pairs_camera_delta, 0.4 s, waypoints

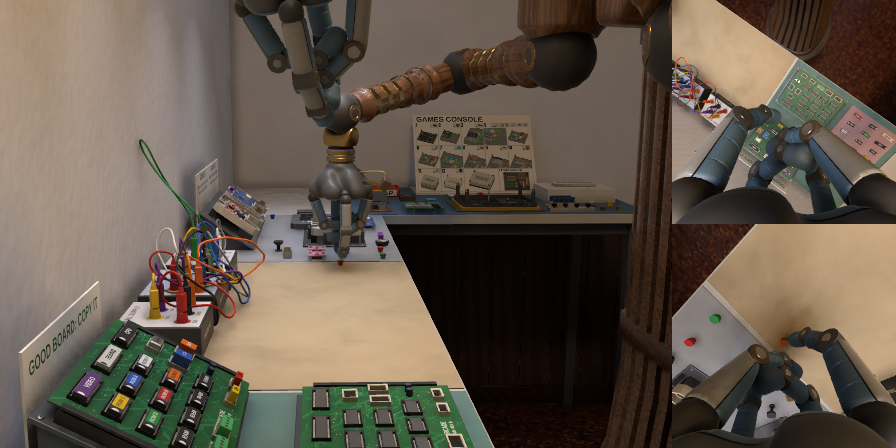R 10 50 1636, 0 98 18, -99 3 -16, 0, tips 0 21 147, 22 0 179, 0 -24 106, -22 0 179. L -10 -126 799, 20 86 48, 97 -11 -22, 0, tips 0 -20 148, 20 0 179, 0 24 107, -20 0 179. Base. Camera 383, 0 -98 -18

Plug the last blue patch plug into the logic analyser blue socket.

R: position x=-1 y=+0 z=+1 thumb thumb_x=+0 thumb_y=+5 thumb_z=-6 index index_x=+0 index_y=+0 index_z=+0 middle middle_x=+0 middle_y=-1 middle_z=+7 ring ring_x=+0 ring_y=+0 ring_z=+0 | L: position x=+0 y=-1 z=+1 thumb thumb_x=+0 thumb_y=-6 thumb_z=-5 index index_x=+0 index_y=+0 index_z=+0 middle middle_x=+0 middle_y=+1 middle_z=+6 ring ring_x=+0 ring_y=+0 ring_z=+0 | base forward=+0 left=+0 turn_left=+0.0
